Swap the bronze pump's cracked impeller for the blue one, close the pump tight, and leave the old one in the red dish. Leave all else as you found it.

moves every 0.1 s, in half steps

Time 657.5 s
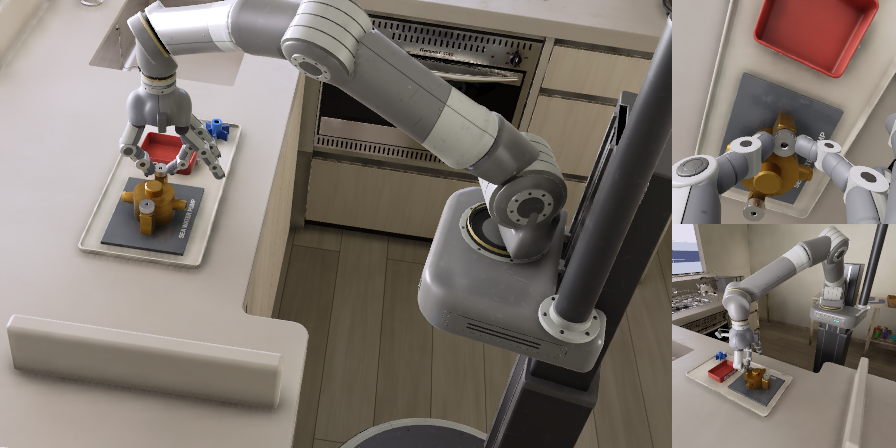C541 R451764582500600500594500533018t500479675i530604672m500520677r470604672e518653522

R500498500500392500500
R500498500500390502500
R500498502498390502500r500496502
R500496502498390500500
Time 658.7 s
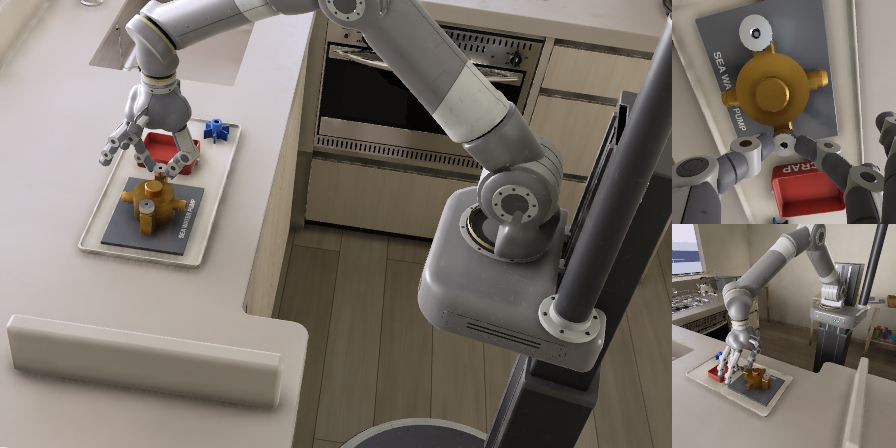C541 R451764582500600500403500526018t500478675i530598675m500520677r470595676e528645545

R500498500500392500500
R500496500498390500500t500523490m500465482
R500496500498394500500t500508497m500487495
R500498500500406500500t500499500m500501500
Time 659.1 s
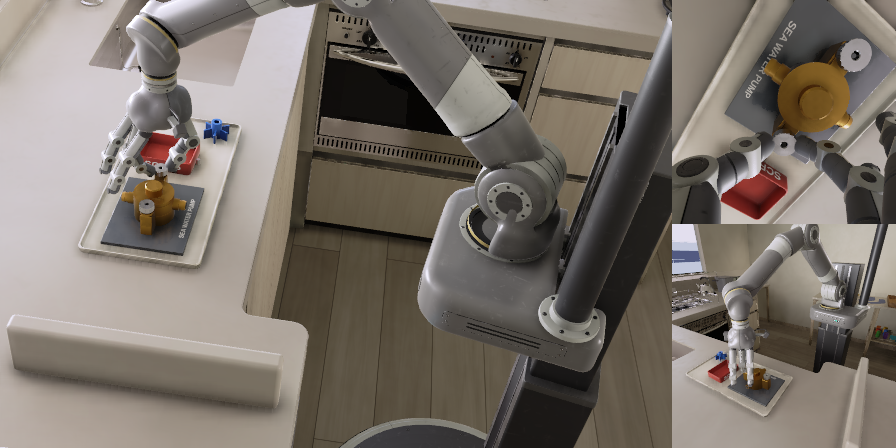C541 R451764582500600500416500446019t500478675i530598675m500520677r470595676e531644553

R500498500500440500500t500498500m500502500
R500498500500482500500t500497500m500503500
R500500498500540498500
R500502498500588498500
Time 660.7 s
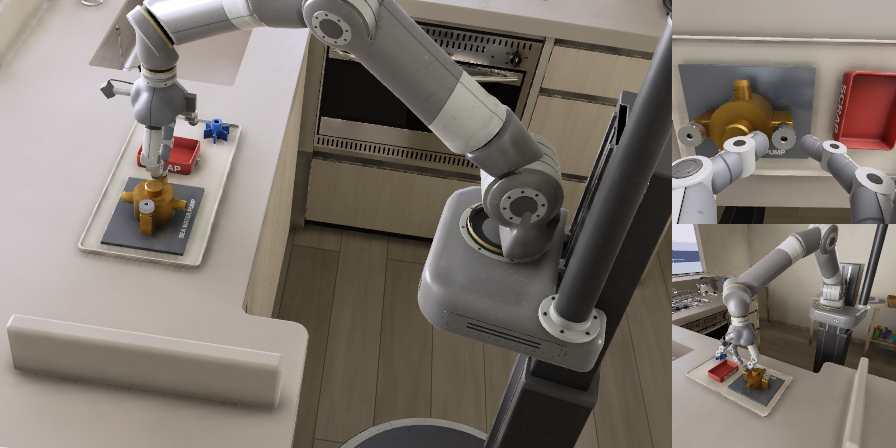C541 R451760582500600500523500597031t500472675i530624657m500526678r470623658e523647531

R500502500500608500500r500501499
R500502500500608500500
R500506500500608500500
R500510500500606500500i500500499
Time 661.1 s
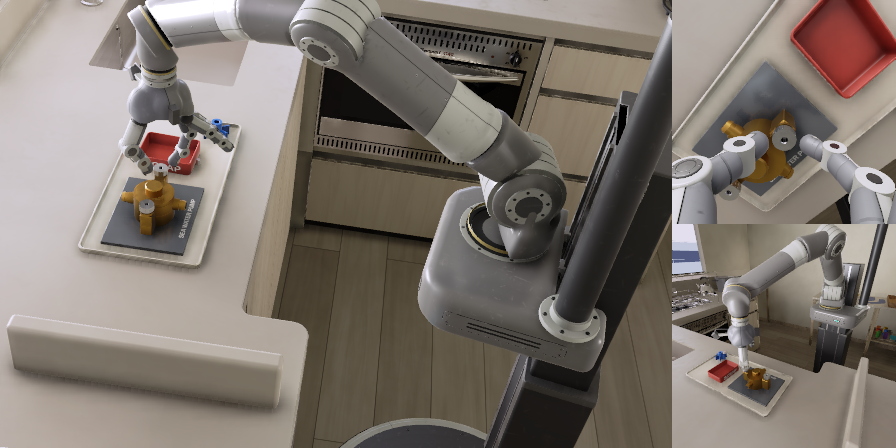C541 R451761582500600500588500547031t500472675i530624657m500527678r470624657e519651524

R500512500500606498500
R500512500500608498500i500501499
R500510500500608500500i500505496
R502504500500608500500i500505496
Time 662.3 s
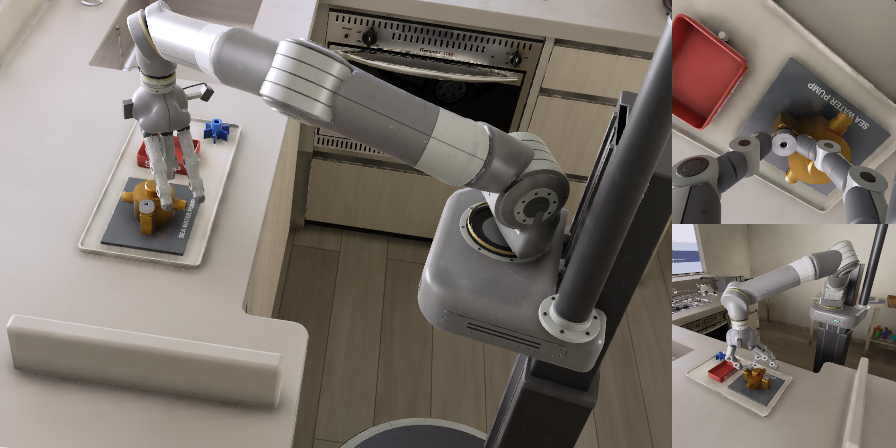C541 R451764582500600500546500411020t500477676i530621660m500520678r470623658e511665510

R500498502500492500500t500523489i500492506m500464481r500492506
R500498502500452502500t500523490i500491507r500492506
R502498500500410502500t500523490i500492506m500463481r500492506
R502498500500390500500t500524489i500492505m500461480r500492505
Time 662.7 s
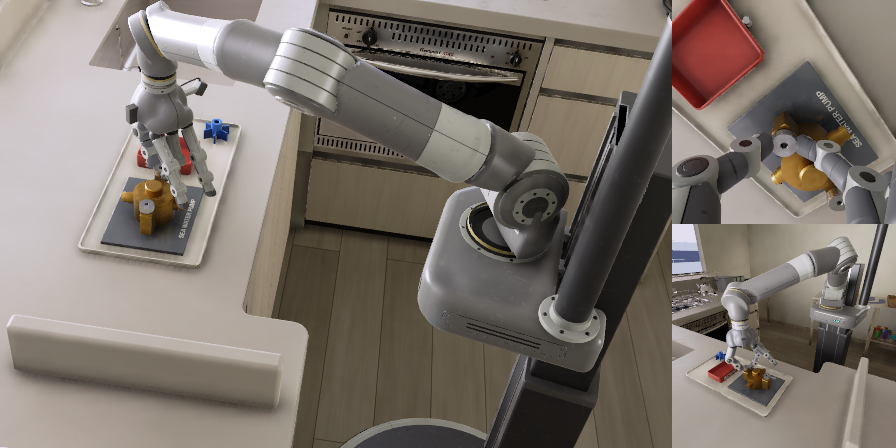C541 R451764582500600500575500433018t500478675i530613667m500520678r470614665e513661513

R500498500502386500500t500525489i500495503r500492505
R500496500500388502500i500496502r500492505
R500496502500388502500t500524489i500494503m500462480r500492505
R500498502500388500500i500494504r500492504
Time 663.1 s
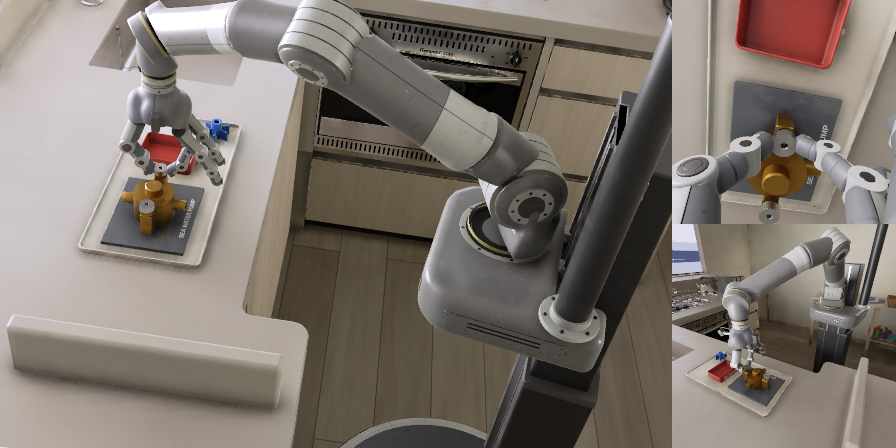C541 R451764582500600500599500515018t500478675i530606671m500520678r470605671e517654521

R500498500500388500500t500524490i500493504r500492504
R500498502500388502500r500492504
R500496500500388502500i500499500
R498496500500388500500i500499500
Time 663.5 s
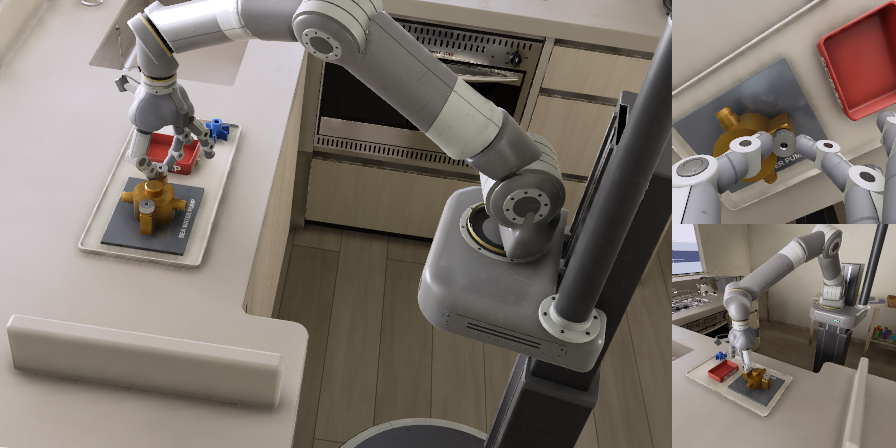C541 R451764582500600500552500585018t500478675i530599675m500520678r470596676e521649529

R498498500500388500500
R498498500498388500500i500497501m500463481
R498496500498388500500
R498496500500390500500t500523490i500496501m500464482
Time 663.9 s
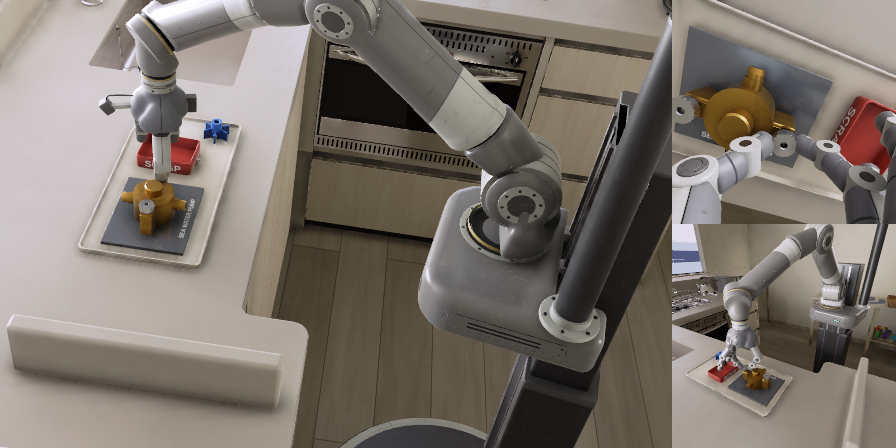C541 R451764582500600500469500595018t500478675i530597675m500520678r470594676e524646537

R500498500500388500500
R500498500498388500500
R500496500498390500500m500465483
R500496500500390500500
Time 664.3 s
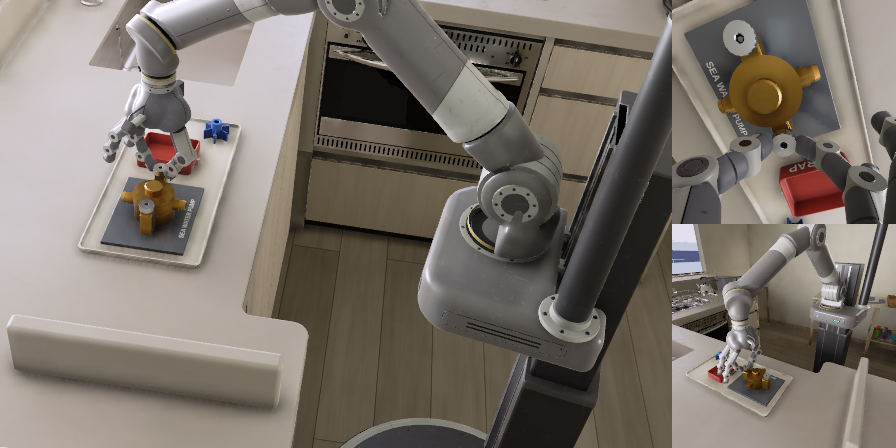C541 R451764582500600500408500538018t500478675i530594676m500519678r470594676e528645545

R500498498500392500500
R500498498500394500500t500522491m500466483
R500500500500396500500
R500496500500430500500
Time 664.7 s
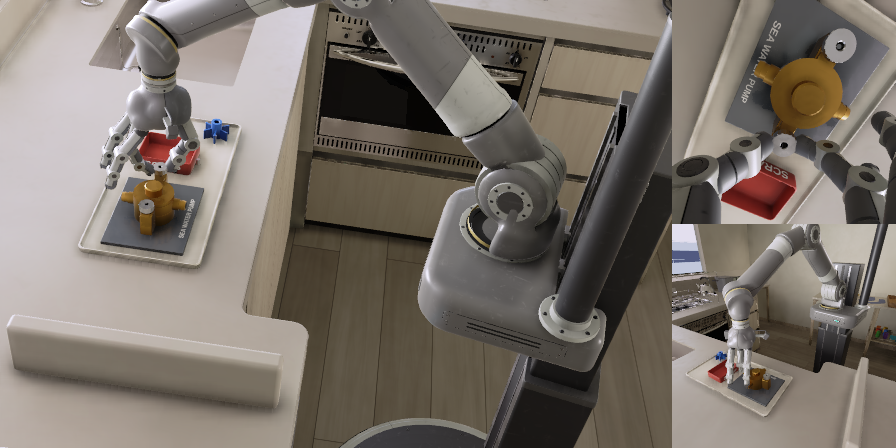C541 R451763582500600500409500458018t500478675i530594676m500520678r470594676e531644552

R502492500500474500500
hold
R500498500
hold
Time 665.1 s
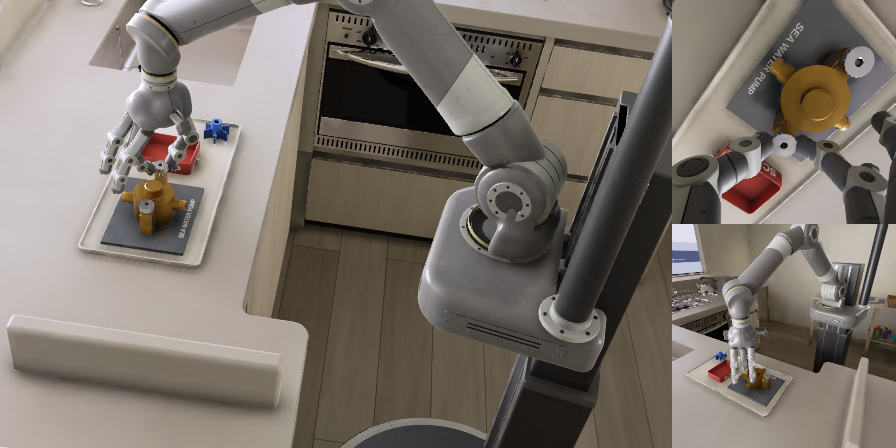C541 R451762582500600500415500447018t500478675i530594676m500520678r470594676e532644552

hold
R500492500
R498486502500504500500
R479488515500518500500
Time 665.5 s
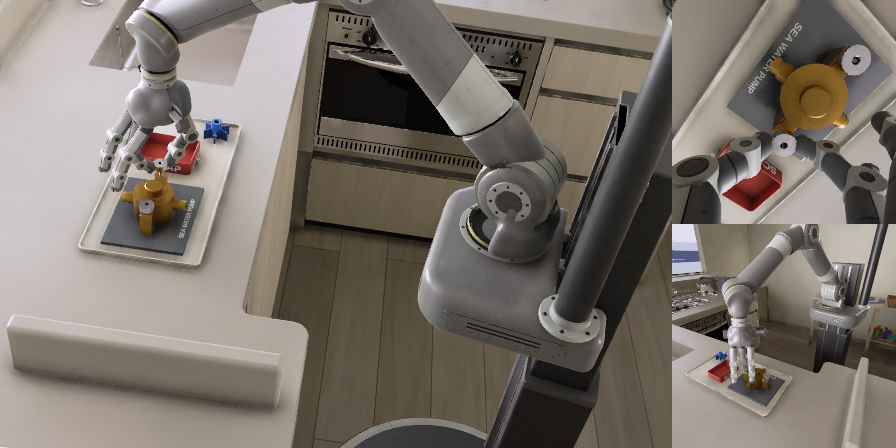C541 R450761582500600500414500448018t500478675i530594676m500520678r470594676e532643552

R457498528500536498500
R443532536498554498500
R441562538500564500500
R461572527500552502500
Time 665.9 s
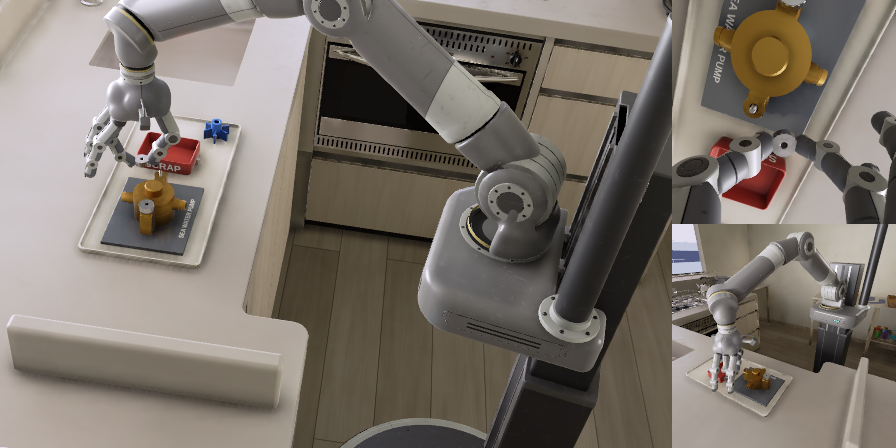C541 R439767590501600500401501484018t500478675i530594676m500520678r470594676e522657554

R482564511500536502500
R496540504
R498518500502500502500t500516494m500474489
R500506500502498502500t500506498m500491497
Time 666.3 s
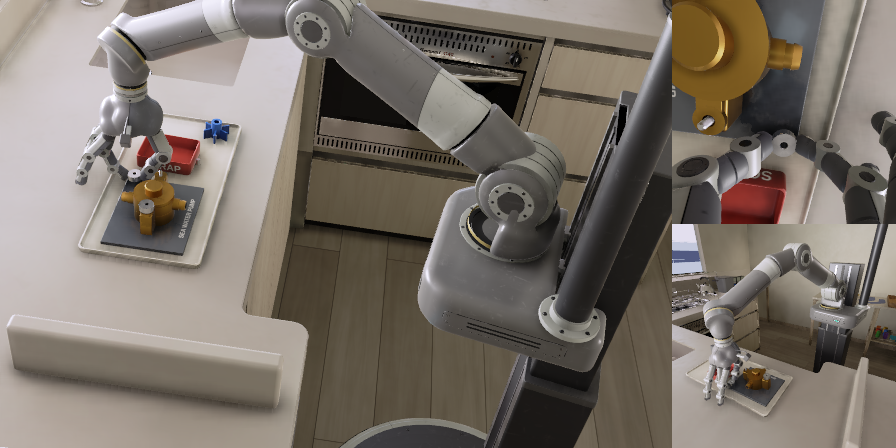C541 R437777591500600500400500499018t500478675i530594676m500520678r470594676e518664555

R502502500500504502500t500499500m500501500
Rt500498500m500502500
Rt500496500m500502500
Rt500495500m500503500
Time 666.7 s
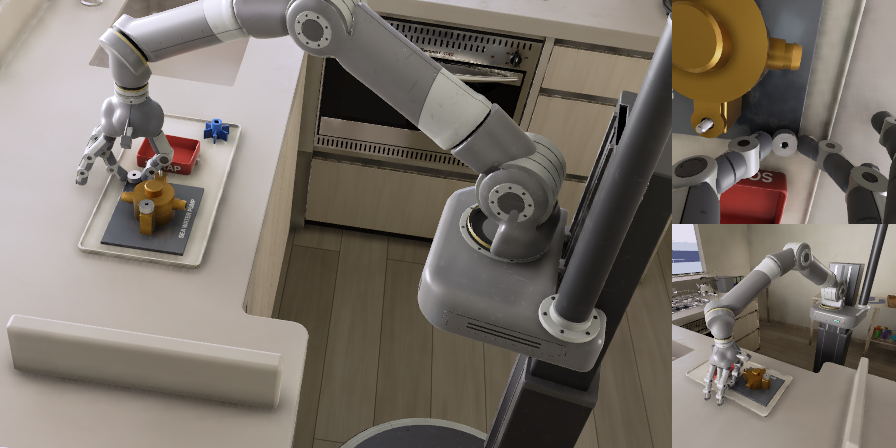C541 R437777591500600500400500501024t500476676i530594676m500523678r470594676e518664555

Rt500494500i500514493m500505499r500514492
Ri500520489r500520489
R500498500m500502500r500522487
R500494500t500499500i500518488r500515490
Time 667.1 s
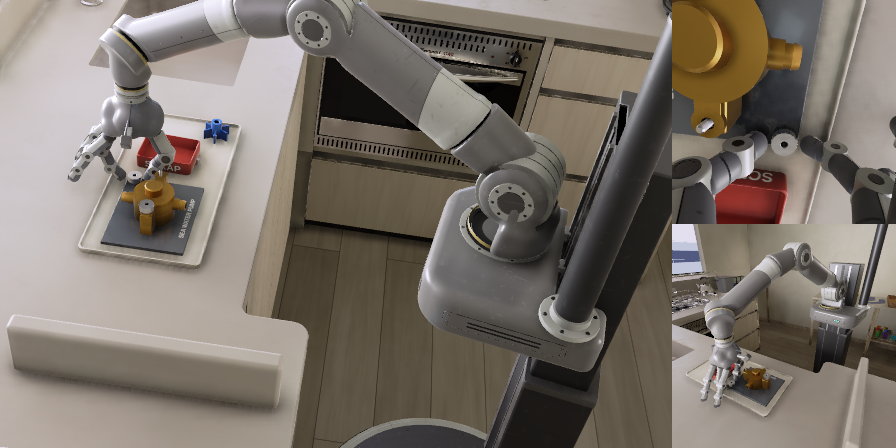C541 R437777591500600500400500501033t500470676i530611667m500527678r470612667e518664555

R500488500m500501500r500512491
R500476500i500509493r500508493
R502462496i500504496r500506495
R505440484
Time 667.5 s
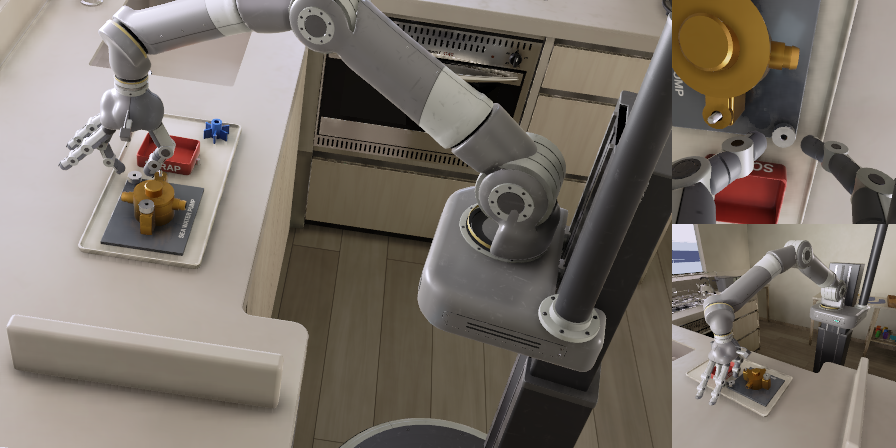C541 R437772591499600500400499501034t500470676i530622659m500528678r470623658e519661554

R513422465500504498500i500503497
R520424439500526498500i500503497
R527442421500552498500i500503497e526436433
R527462413500572498500i500503497
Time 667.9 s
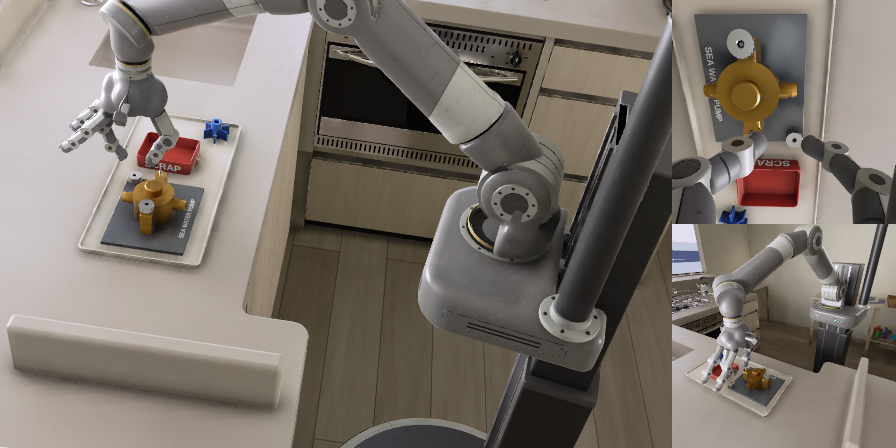C541 R441756579500600500402500521034t500470676i530620661m500528678r470625657e525647544

R527476417500584500500i500503497
R527492421500588500500i500503497
R527506421498588498500
R520514437498572498500i500503497
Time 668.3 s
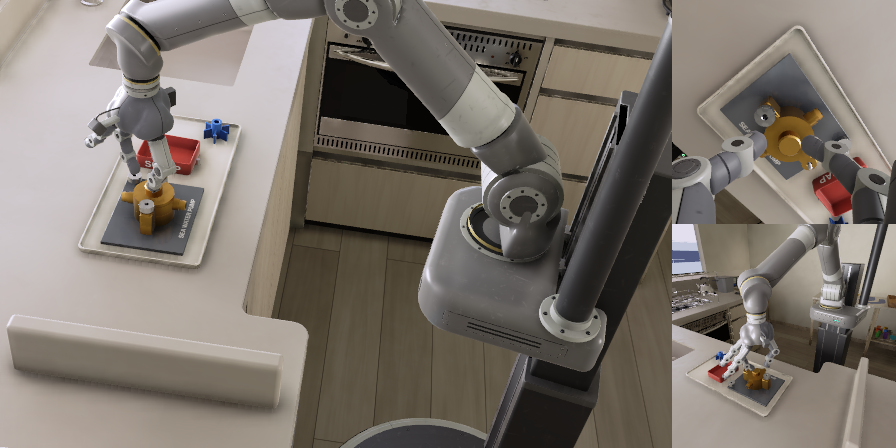C541 R447754561500600500436500577034t500470676i530618663m500528678r470625657e529639529

R509514468500544500500i500506494
R502510492500518500500i500507494
R502506500
hold
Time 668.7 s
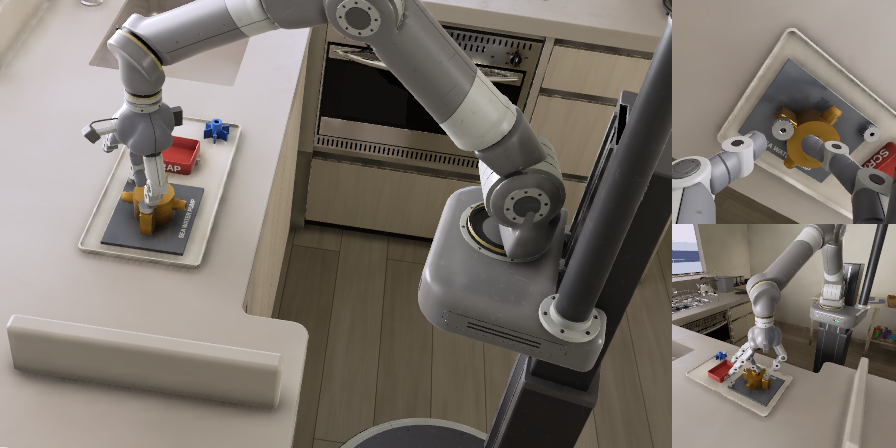C541 R448756556500600500454500589034t500470676i530622660m500528678r470625657e529639525

R500500498500500500500
hold
hold
R500502500
R500508500
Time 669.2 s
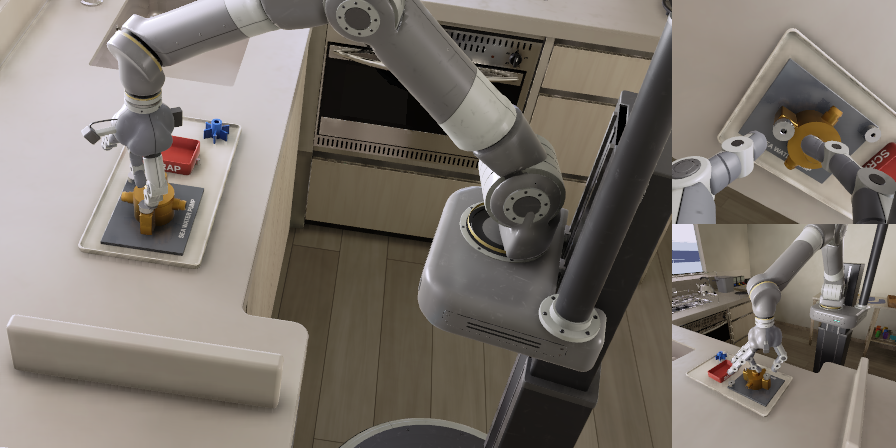C541 R448756556500600500454500589034t500470676i530624657m500528678r470625657e529639525

R500516500
R500522500
R500526500
R500524500
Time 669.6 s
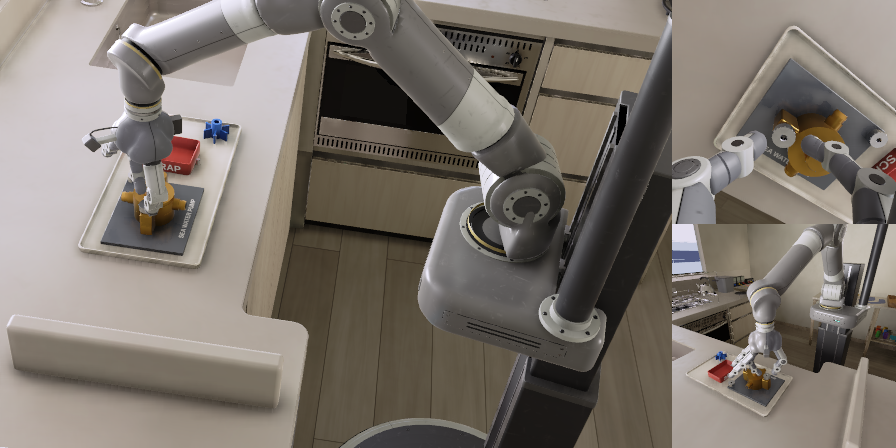C541 R448761556500600500453500589034t500470676i530624657m500528678r470625657e527641526

R500516502500498500500
R500508502500496500500t500504500m500497500
R500504500t500507500m500494500
R500502500500504500500t500508498i500499501m500488497r500497502
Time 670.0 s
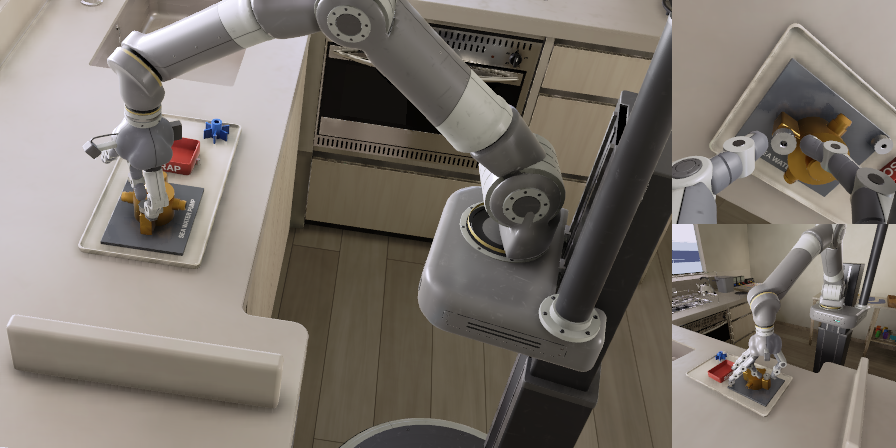C541 R448763556500600500452500588030t500473676i530624657m500526678r470625657e526642526

Rt500502500i500500499m500498500r500501500
Rt500501501m500501501
Rt500511496i500499501m500484494r500498502
Rt500524490i500498502m500465483r500494505
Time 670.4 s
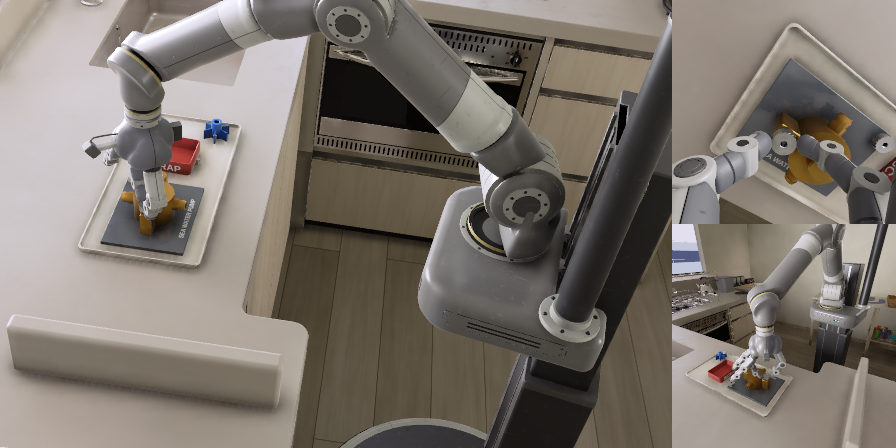C541 R448764556500600500454500589023t500476676i530620661m500522677r470624657e526642526

R500500502500492500500t500532484i500495504m500454473r500493506
R500500500500452500500t500530485i500492506m500456474r500492506
R500500500500412500500t500531485i500491507m500456475r500492506
R500500500500394500500i500492506r500492506
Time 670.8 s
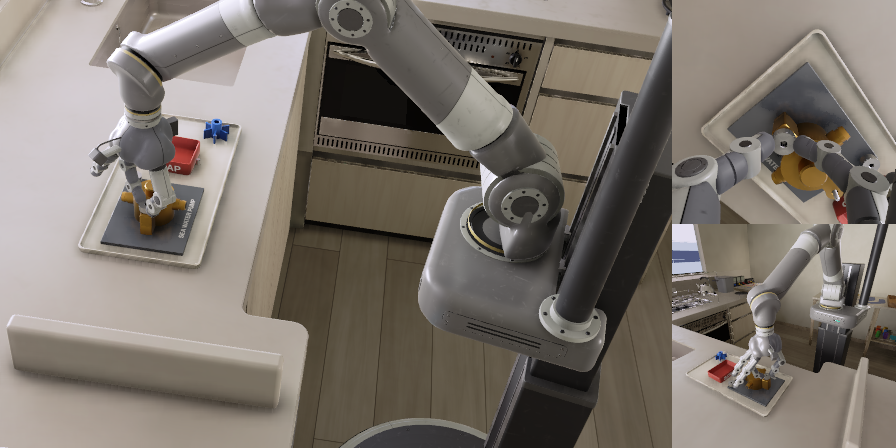C541 R448764556500600500426500567017t500479674i530614666m500519676r470615664e527641529

R500500502500390500500t500530486i500492505r500492505
R500500500500390500500i500496502r500492505
R502510500500390498500t500521489i500499501m500464478r500492505
R504510500500390498500t500518491i500496502m500467481r500492505
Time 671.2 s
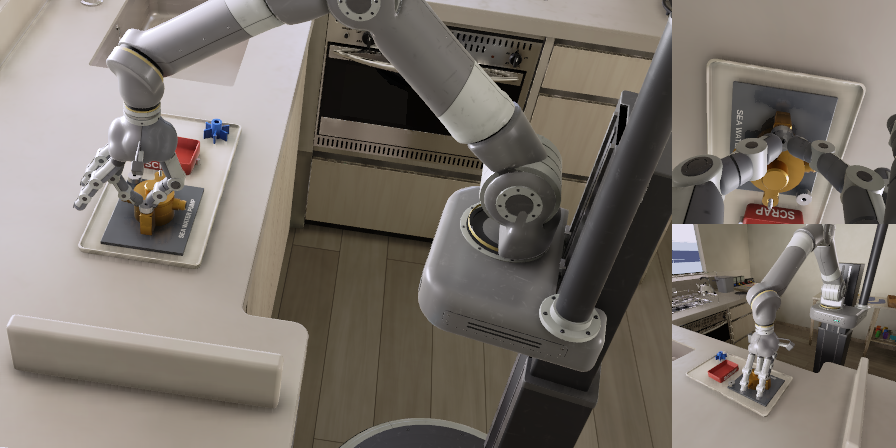C541 R448762556500600501401500488004t500486672i530607670m500513675r470606670e529640537

R504510502498390500500t500516493i500494504m500471484r500492505
R504510502498390500500t500514494i500496502m500473486r500493504
R504510502500392498500t500513494i500497502m500475487
R502512504502392498500t500511495i500499500m500477488
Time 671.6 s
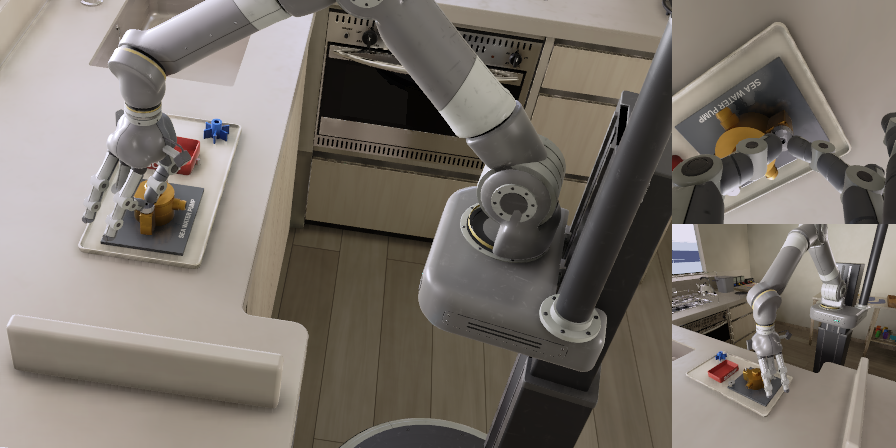C541 R448762556500600500443500418004t500486672i530603673m500513675r470598675e531641544

R502512504500394498500i500498501m500477489
R502510506500396500500t500510496m500478490
R500510506500396500500i500497501
R500510506500396498500
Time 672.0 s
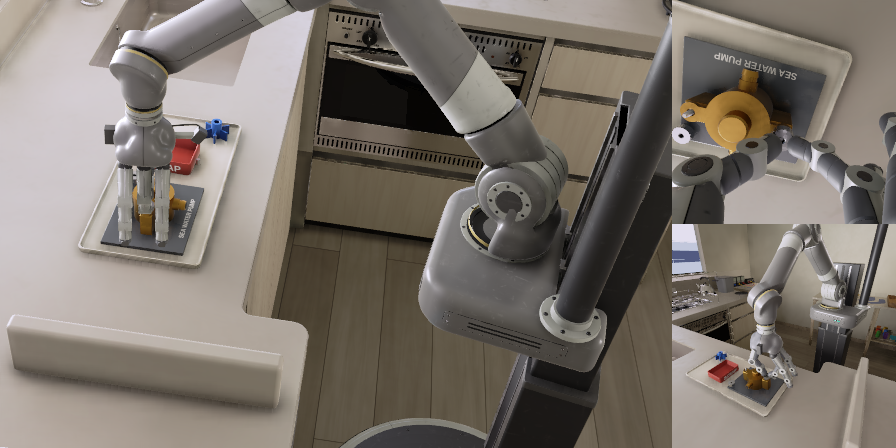C541 R448762556499600500522500402004t500486672i530601674m500514675r470597676e533642551

R498510506500396498500
R498512506500400500500t500509496i500498501m500480490
R496510504500424500500t500504498i500504498m500486494r500506497
R496510504500456500500t500494502i500516490m500500499r500515491
